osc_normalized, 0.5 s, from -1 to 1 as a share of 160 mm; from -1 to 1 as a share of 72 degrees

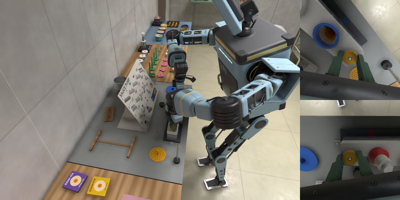R 351 -95 97, -1 0 -100, 10 100 0, 31. L 445 180 98, 0 0 -100, -26 97 0, 31. Base. Camera 630 904 916, -7 -76 -64, -99 11 -3

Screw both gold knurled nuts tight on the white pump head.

[0.000, -0.002, -0.001, -0.004, -0.004, -0.833, 0.60, 0.000, 0.001, -0.002, 0.004, 0.000, -0.825, 0.62, 0.000, 0.000, 0.000]
